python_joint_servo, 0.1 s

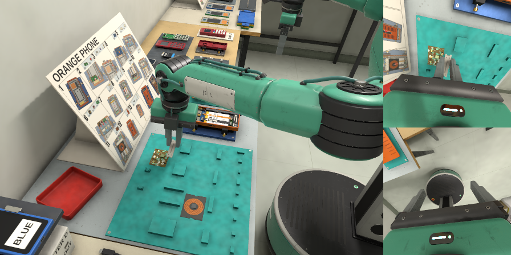R joints 91 36 -79 124 97 -99 88, 439 -104 959, 0 0 -100, 0 -100 0, 110. L joints 104 56 -115 85 99 -77 -54, 641 432 860, 1 0 -100, -99 -17 -1, 14. Torso joints 537. Base. Camera 423 982 1406, 23 -73 -64, -94 -34 6
right.servo_j([1.596, 0.629, -1.386, 2.159, 1.698, -1.726, 1.541])
right.gripper.move(0.110)
left.servo_j([1.819, 0.984, -2.009, 1.488, 1.724, -1.345, -0.947])
left.gripper.move(0.014)
torso.move(0.537)
base.move(0.000, 0.000, 0.000)

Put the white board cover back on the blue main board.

left.servo_j([1.823, 0.936, -2.008, 1.564, 1.723, -1.332, -0.827])
left.gripper.move(0.000)
